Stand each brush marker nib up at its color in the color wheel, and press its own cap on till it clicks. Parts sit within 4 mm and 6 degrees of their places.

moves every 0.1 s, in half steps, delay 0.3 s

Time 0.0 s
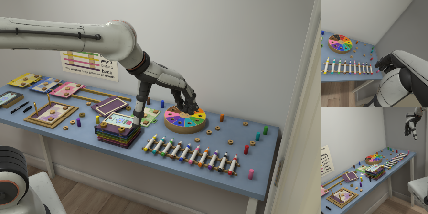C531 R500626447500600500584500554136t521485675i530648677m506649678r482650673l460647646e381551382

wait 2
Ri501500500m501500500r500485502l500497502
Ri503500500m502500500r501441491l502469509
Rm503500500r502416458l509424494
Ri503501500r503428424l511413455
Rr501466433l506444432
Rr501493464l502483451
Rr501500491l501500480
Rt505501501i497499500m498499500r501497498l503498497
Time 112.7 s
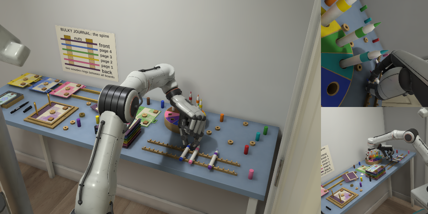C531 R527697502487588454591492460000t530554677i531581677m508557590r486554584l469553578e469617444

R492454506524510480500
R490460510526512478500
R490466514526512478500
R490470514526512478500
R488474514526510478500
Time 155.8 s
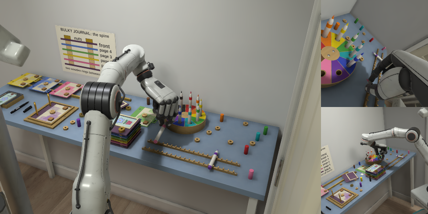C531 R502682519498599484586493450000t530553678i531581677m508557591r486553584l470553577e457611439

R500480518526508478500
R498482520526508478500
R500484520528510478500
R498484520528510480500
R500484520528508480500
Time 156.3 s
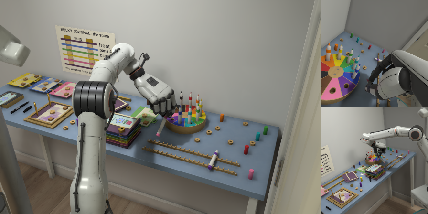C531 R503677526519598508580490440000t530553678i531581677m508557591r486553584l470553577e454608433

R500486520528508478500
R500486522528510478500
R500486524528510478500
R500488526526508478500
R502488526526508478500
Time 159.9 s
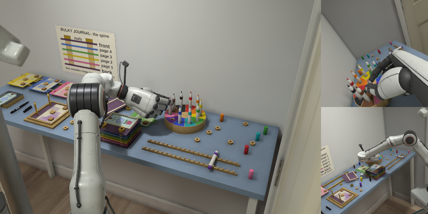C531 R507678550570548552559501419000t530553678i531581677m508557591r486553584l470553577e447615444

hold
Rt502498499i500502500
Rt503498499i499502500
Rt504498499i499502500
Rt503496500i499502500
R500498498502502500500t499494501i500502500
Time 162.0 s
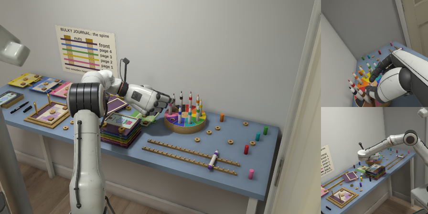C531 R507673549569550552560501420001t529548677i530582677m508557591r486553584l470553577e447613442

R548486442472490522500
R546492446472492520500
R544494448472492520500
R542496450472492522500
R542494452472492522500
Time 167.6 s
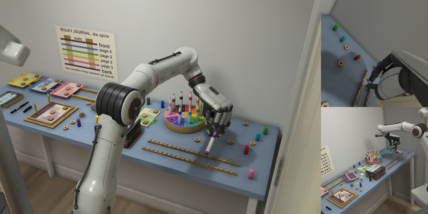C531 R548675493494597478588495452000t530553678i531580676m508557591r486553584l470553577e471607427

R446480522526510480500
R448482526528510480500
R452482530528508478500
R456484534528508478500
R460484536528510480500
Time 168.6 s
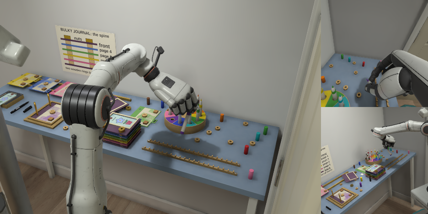C531 R524662511536590525573490433000t530553678i531580676m508557591r486553584l470553577e455599412

R468492554528508478500
R468498558528508478500
R468508560528508480500
R470530556526508480500
R476548546524508480500
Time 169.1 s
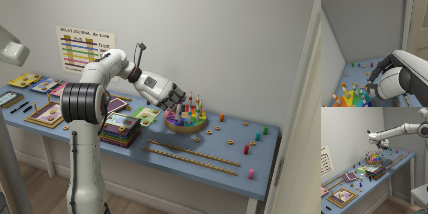C531 R515659525555572542565494425000t530553678i531580676m508557591r486553584l470553577e452601418

R484550528518504486500
R494538508512502492500
R500518498
hold
hold
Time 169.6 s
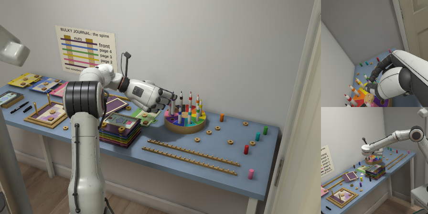C531 R509666540570550551559500419000t530553678i531580676m508557591r486553584l470553577e448608433

hold
R500498496
R498500496500500502500
R498504498
R498506498
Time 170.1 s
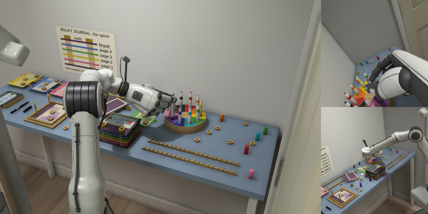C531 R509669540571548552559501419000t530553678i531580676m508557591r486553584l470553577e448608434

R500510498
R500510498
R500510498
R500508498
R500508496
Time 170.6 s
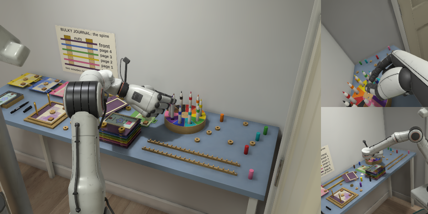C531 R509670540570549552558502419000t530553678i531580676m508557591r486553584l470553577e448608434

R500510496
R500510498
R500510498
R500508498
R500508498
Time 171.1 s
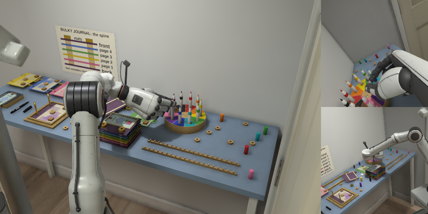C531 R509674540570549552558502419000t530553678i531580676m508557591r486553584l470553577e448609435

R500510498
R500510498
R500510498
R500510496
hold
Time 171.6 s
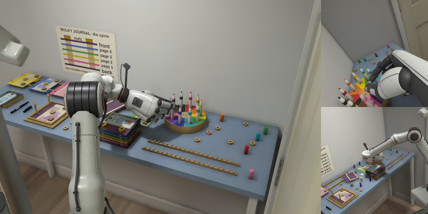C531 R509677540570549552558502419000t530553678i531580676m508557591r486553584l470553577e448610436

R502500498
hold
hold
Rt501497500i500502500
Rt503498499i499502500
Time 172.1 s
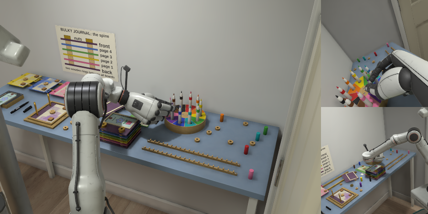C531 R509679540570549552559501419000t530553678i531580676m508557591r486553584l470553577e448610437

Rt504498499i499502500
Rt504498499i499502500
Rt500494501i501502500
Rt497496501i501503501
Rt495498500i500500501
Ri499498500
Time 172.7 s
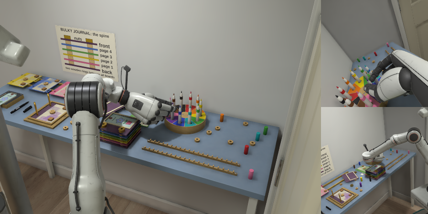C531 R509679540570549552558501419000t534551677i530583676m508557591r486553584l470553577e448610437

Ri499498500
Rt499500500i500498500
Rt499500500i500498500
hold
R500496498i500502502
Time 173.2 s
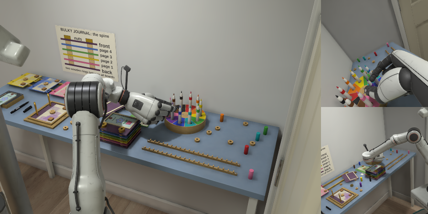C531 R509679540570549552558501419001t529547677i530583676m508557591r486553584l470553577e448610437

R500482498
R498464496
R492450482
R488448470
R486462466
R490484470
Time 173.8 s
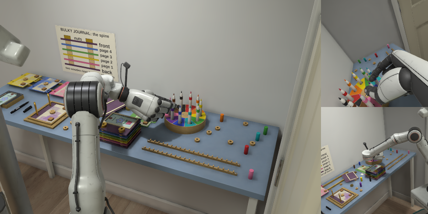C531 R508674539570549552559502419002t529547677i530584678m508557591r486553584l470553577e448609436

R494496482
hold
hold
hold
hold
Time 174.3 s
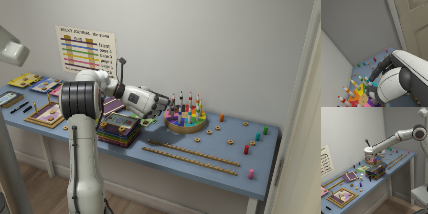C531 R506668533570549552559502419002t529547677i530584678m508557591r486553584l470553577e448605428

Rt499493501i500510502m500498505
Rt497475504i502530505m500498530r500501501l501500501
Rt495456503i503551502m500536574r500500502l501500502
Rt494451498i503547497m501582578r500502507
Rt495460494i502534494m501581552l500501505
R500498496m501553514r500501504l501501504
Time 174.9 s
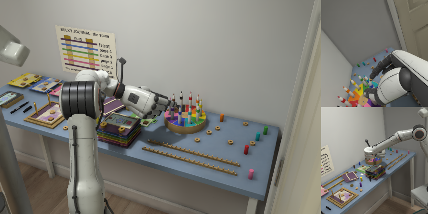C531 R506668533570549552558501419025t527532680i531605683m508553610r486554584l470553577e447605428

Rm501526500r500501502
Rr500501502l501501502
hold
Rm500502500r500501502l500501502
Rr500501502
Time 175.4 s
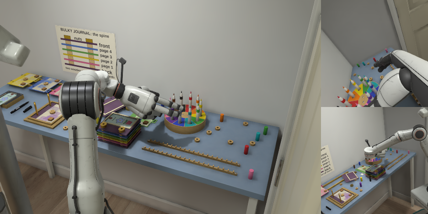C531 R506668533570549552558502419136t521485675i534648677m509644678r486555591l470554582e447605428

hold
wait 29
R498484498500498502500t500509502i500496501m500496500
R490470500496496502500t500515502i500491501m500490500
R460466502490490504500t500516501i500488500m500488500
R430472506482484508500t500511500i500489500m500488500
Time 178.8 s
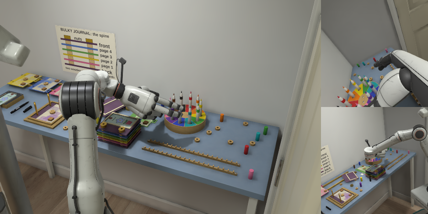C531 R506668533570549552559501419136t521484675i534648677m509649678r486557594l470555585e447605428

R414484506478480510500t500510499i500489499m500488500
R412496506476478510500t500512500i500488500m500488500
R416506506476478510500t500514500i500488500m500488500
R422508508476476510500t500513500i500487500m500488500
R426510508476476510500t500510500i500487500m500488500
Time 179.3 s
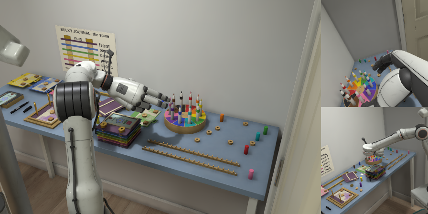C531 R489662534560561552569495428104t521505676i534630678m509631678r486557594l470555585e445603424

R428508506476476512500t500509500i500488500m500488500
R430510506476476512500t500508500i500488500m500488500
R432508508476476512500t500509500i500488500m500488500
R432510508476476512500t500509500i500488500m500488500
R432508508476476512500t500509500i500495500m500490500
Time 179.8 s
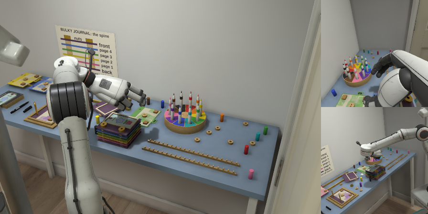C531 R467665536542577547583487446067t521523677i534610678m509612678r486557594l470555585e441603423

R434508508476478510500t500502500i500496500m500495500
R432510510476478510500t500503500m500497500
R430510510476476512500
R430510510476476512500t501512498i499495499m500494499r500501497l500500498
R428510510476476512500t500501500i500499500m501500500r499500500l501500500
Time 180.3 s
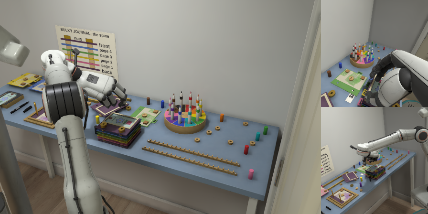C531 R448669538526590535594486468043t521533677i534598678m509597678r486557594l470555585e437605425

R424512512476476512500t501509498i500495499m500496499r500500498l500500498
R418514512476478512500t500496501i501502501m500503501r500500501l500500501
R416518512476478512500r500500501l500500501
R414526512478478512500
R422532510482480510500i500501500m500501500
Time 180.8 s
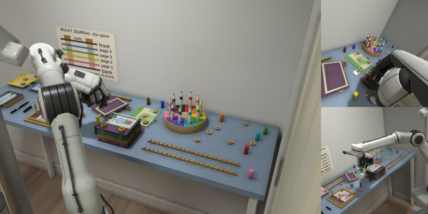C531 R427673541510598516599491492031t522541676i533593677m509594677r486557593l470555583e431610432

R446532506488486508500
R474526504494494506500
R494514502498498504500
hold
hold
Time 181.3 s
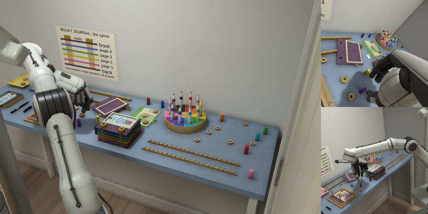C531 R407681542502600499600498510038t522537677i534596678m509596678r486557594l470555585e423619442

hold
hold
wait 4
R502510498t500506500i500494500m500495500
R500522496
R498534496500498500500i500494500m500495500
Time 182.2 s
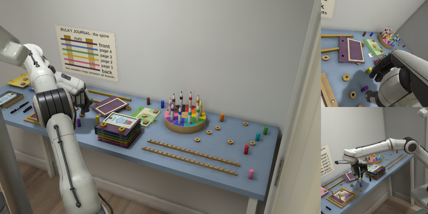C531 R406682543500600499599500510038t522537677i534596678m509596678r486557594l470555585e423620443

R498538498t500504500i500494500m500495500
R500536498t500504500i500494500m500495500
R502530498t500504500i500494500m500495500
R502520496t499504500i500494500m500495500
R502512498t499504500i500494500m500495500
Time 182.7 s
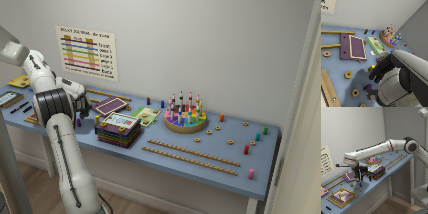C531 R406689543501600499599500511025t522543677i534589678m509590678r486557594l470555585e423620443

R500506498t500505500i500494500m500495500
Rt500505500i500494500m500495500
Rt500505500i500494500m500495500
Rt500501499i499498499m500499499
Rt501507498i499497498m500497498r500500499l501500499
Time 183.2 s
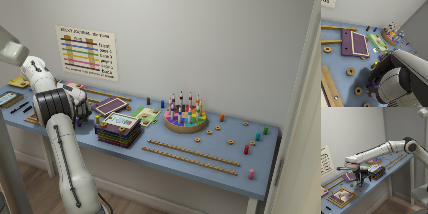C531 R406694542501600499599500511010t521549677i534579678m509582678r486557594l470555585e422620443

Rt501513496i498495498m500495497r500500496l501500496
R502496498t501514496i499494498
R502488498t501510497i499495498r500500496l501501496
R504476500r500500496l501501496
R514456500502498500500r500500496
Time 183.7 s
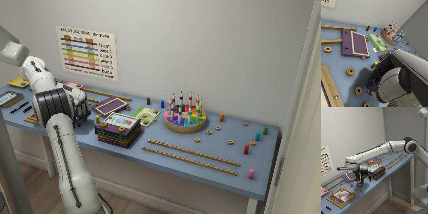C531 R406694542500600499599500511005t521552677i534576678m509580678r486557593l470555583e422620443

R528440498500496500500r500501496l500501497
R554432496500496500500r500501496l500501497
R578434498500496500500
R594446498500494500500t501510497r500501496l500501497
R600458498500492498500t501512496i498494498m499494497l500501497
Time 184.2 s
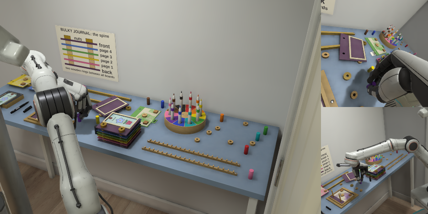C531 R409686542500600499599500512005t522552676i534576678m509580678r486557586l470557578e424617441

R604466496500492496500t501513496m499493497r499501497
R602470496500494498500t501514496i498493498r499502498l500501498
R604472498502494498500t501513496
R606470498502492496500r500502499
R606470496500492496500
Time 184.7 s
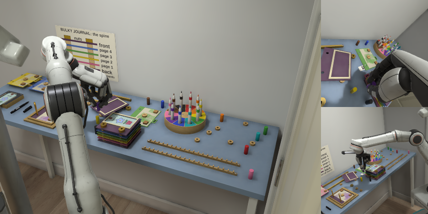C531 R433672542501600499598499518004t522553676i534576678m509580678r486558581l469558573e436609433

R606470496500492498500
R604470498502492498500
R604470498502492496500
R604470496502494496500
R604470496502494498500
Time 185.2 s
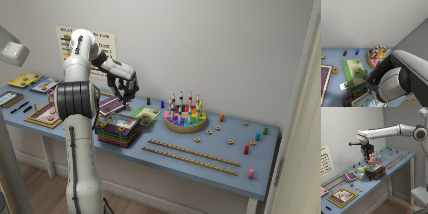C531 R462665542502600499597499526004t522553676i534576678m509580678r486560579l469559572e445604426

R606472496502494498500
R606478498502494496500
R602492498502494496500
R590508498
R560522498502498498500
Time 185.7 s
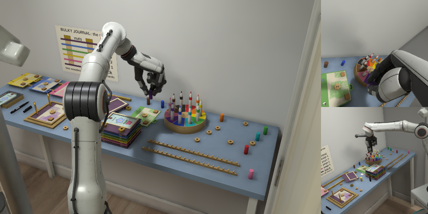C531 R490658542503600500595498532004t522553676i534576678m509580678r486560579l469559572e453603423

R526528498502498498500
R504518498
hold
R500498496
hold
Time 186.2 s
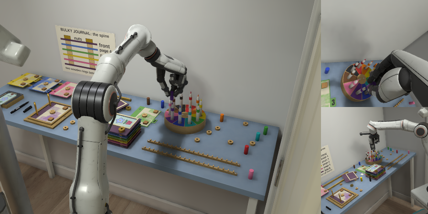C531 R510661542504600500593497536004t522553676i534576678m509580678r486560579l469559572e457603423

R500500498
R502500500500500502500
R504504502
R504508500
R500510498
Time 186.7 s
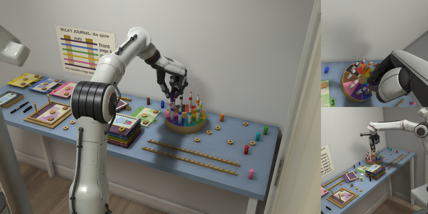C531 R510661542504600501593496536004t522553676i534576678m509580678r486560579l469559572e457603422

R500508496500500500500
R500508498
R500510498
R498510498
R498508496
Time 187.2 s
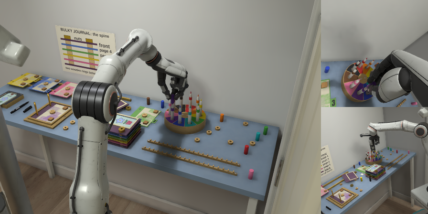C531 R511664542503600500593497536004t522553676i534576678m509580678r486560579l469559572e458603423

R500508496
R500510498
R500510498
R500508498
R500508496
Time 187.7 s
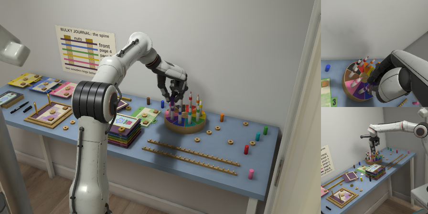C531 R511667542504600500593497536004t522553676i534576678m509580678r486560579l469559572e458603423

R500510496
R500510498
R500510498t500513496r499501500
R500514498
R500516496
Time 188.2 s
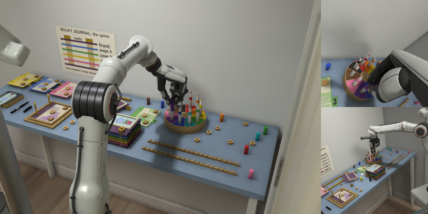C531 R511670542504600500593497536004t522553676i534576678m509580678r486560579l469559572e458603423

R500520496
R500520498
R500498498
hold
hold
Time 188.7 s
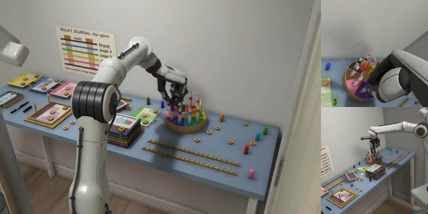C531 R511671542504600501593496536003t521553676i534575678m509580677r485561580l469559572e458603423

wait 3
R500498498t500506498i499497499m500496499
Rt500501500i500499500m500499500
Rt500499500i500501500m500501500
R500496496t500499500i500502500m500502500
Rt500498500i500503500m500503500
Rt500498500i500503500m500503500
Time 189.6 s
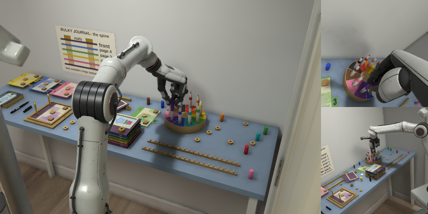C531 R511670542504600500593497536005t521552676i534575678m509580678r485561580l469559572e458603424

Rt500492500i499511499m500509500r500499502l501498505
Rt500487500i500517500m500513500r500497509
Ri500516500r500499507l501497509
R500498498r500499504
Rt501498500r500500503l500500504
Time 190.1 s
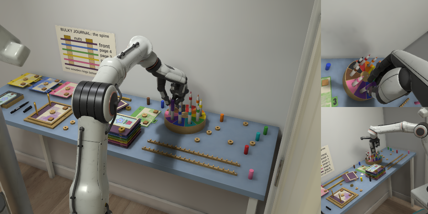C531 R511670542503600500593497536013t521548677i534580678m509585678r485561580l469559573e458603423

R498498496r500500503l501500503
Rr500500503
Rr500500503l501500502
R500498498l501500502
Rr500499502
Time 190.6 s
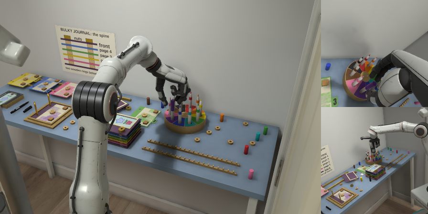C531 R511670542503600500593497536038t521537677i534596678m509596678r486558589l469556582e458603423

R500492498r500499502
R500482498
R498470506
R494460518502502500500
R486462544504506498500
R476476574506510498500
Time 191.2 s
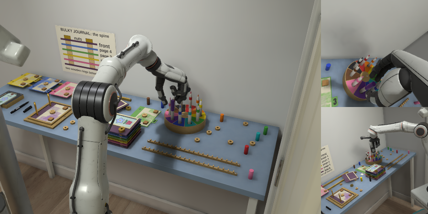C531 R510669542503600500593497536038t521537677i534596678m509596678r486558593l470556585e458603423

R470496594506514498500
R470506598508516496500
R470518596510516496500
R472536590512516496500
R476558576512516496500
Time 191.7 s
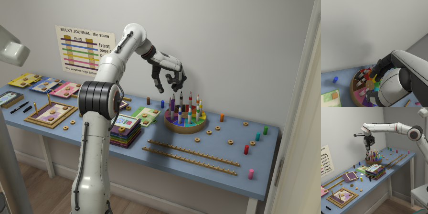C531 R506662557505600504596495529038t521537677i534596678m509596678r486557593l470556585e458611438

R482576552510514496500
R490572528508510496500
R496554510
R498530502504502500500
hold
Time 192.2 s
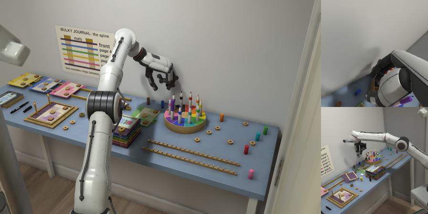C531 R499674579509599511599489513038t522537677i534596678m509596678r486557593l470556585e455630460

hold
hold
hold
R502510500t500503500i500497500m500497500
R504522502t500505500i500495500m500495500
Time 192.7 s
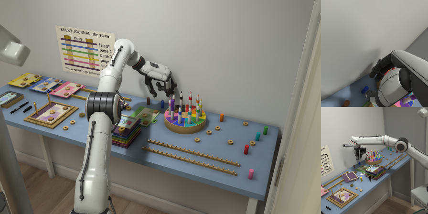C531 R499682581510599513599488511038t522537677i534596678m509596678r486557593l470556585e454631460

R504536502t500505500i500495500m500495500
R502538500500498498500t500505500i500494500m500495500
R500538498t500504500i500495500m500495500
R498530498t500504500i500494500m500495500
R500520498t500504500i500494500m500494500
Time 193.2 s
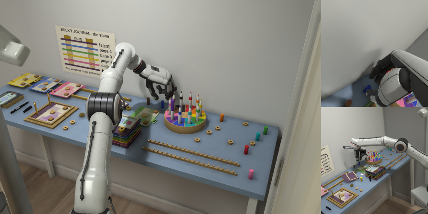C531 R500688582510599513599488511029t522542677i534591678m509591678r486557593l470556585e455631461

R500512498t499504500i500494500m500494500
R500504496t499504500i500494500m500494500
Rt500505500i500494500m500494500
Rt500505500i500494500m500494500
R500498498t500502500i500494500m500494500
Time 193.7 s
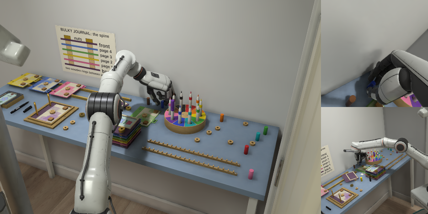C531 R500695582511599513599487511014t521548677i534582678m509583678r486557593l470556585e455631461

Rt500504499i499497499m500498499l500500499
Rt501510497i498496498m500497497r500500497l500500497
R500496498t502517494i498495497m500495496r500500496l501500496
R500486498i498494497m500494496r500500496l501501496
R500472496500498500500t501516495i498492497m500492497r500500496l501501496
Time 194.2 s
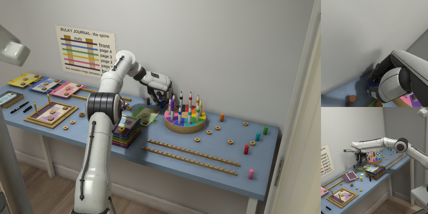C531 R500695582511599513599487511007t521549677i534577679m509578679r486557593l470556585e455631461

R500448496500492500500r500501496l501501496
R502428494500486500500t501514496r500501496
R506408488498480500500r500501496l500501497
R508400480498474502500
R512394470498470502500t501516495m499492496r500501496l500501497
